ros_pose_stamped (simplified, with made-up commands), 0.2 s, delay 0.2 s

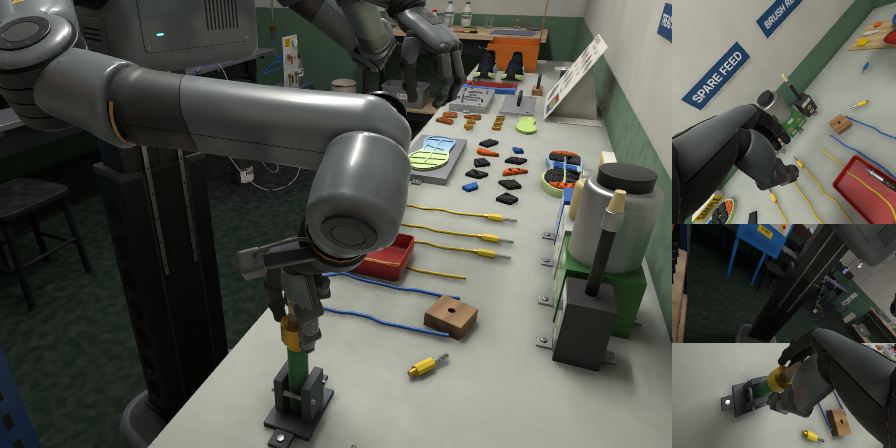R 566 -226 137, 0 -1 -100, -91 42 0, 43, tips 16 17 123, 26 77 124, 6 77 124, -13 40 67. L 470 185 305, 0 0 -100, -100 0 0, 34, tips 17 -22 123, 26 -72 124, 6 -72 124, -13 -40 67. Base. Camera 881 -530 487, -57 68 -46, 76 65 0
right_pose: {position: {x: 0.5665, y: -0.2260, z: 0.1368}, orientation: {x: 0.540, y: -0.842, z: 0.004, w: 0.004}}
right_gripper: {position: 0.0434}
right_thumb: {thumb_x: 0.0164, thumb_y: 0.0169, thumb_z: 0.1230}
right_index: {index_x: 0.0263, index_y: 0.0767, index_z: 0.1245}
right_middle: {middle_x: 0.0056, middle_y: 0.0769, middle_z: 0.1241}
right_ring: {ring_x: -0.0131, ring_y: 0.0403, ring_z: 0.0668}
left_pose: {position: {x: 0.4697, y: 0.1849, z: 0.3045}, orientation: {x: 0.707, y: -0.707, z: 0.002, w: 0.000}}
left_gripper: {position: 0.0337}
left_thumb: {thumb_x: 0.0168, thumb_y: -0.0219, thumb_z: 0.1235}
left_index: {index_x: 0.0258, index_y: -0.0723, index_z: 0.1245}
left_middle: {middle_x: 0.0056, middle_y: -0.0719, middle_z: 0.1243}
left_ring: {ring_x: -0.0131, ring_y: -0.0399, ring_z: 0.0667}
base: {forward: 0.0000, left: 0.0000, turn_left: 0.000}

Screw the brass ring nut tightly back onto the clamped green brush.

right_pose: {position: {x: 0.5657, y: -0.2253, z: 0.1361}, orientation: {x: 0.540, y: -0.842, z: 0.004, w: 0.005}}
right_gripper: {position: 0.0437}
right_thumb: {thumb_x: 0.0164, thumb_y: 0.0170, thumb_z: 0.1230}
right_index: {index_x: 0.0267, index_y: 0.0773, index_z: 0.1242}
right_middle: {middle_x: 0.0056, middle_y: 0.0772, middle_z: 0.1242}
right_ring: {ring_x: -0.0132, ring_y: 0.0403, ring_z: 0.0662}
left_pose: {position: {x: 0.4697, y: 0.1853, z: 0.3042}, orientation: {x: 0.707, y: -0.707, z: 0.002, w: 0.000}}
left_gripper: {position: 0.0342}
left_thumb: {thumb_x: 0.0170, thumb_y: -0.0219, thumb_z: 0.1237}
left_index: {index_x: 0.0262, index_y: -0.0721, index_z: 0.1244}
left_middle: {middle_x: 0.0056, middle_y: -0.0720, middle_z: 0.1243}
left_ring: {ring_x: -0.0132, ring_y: -0.0399, ring_z: 0.0668}
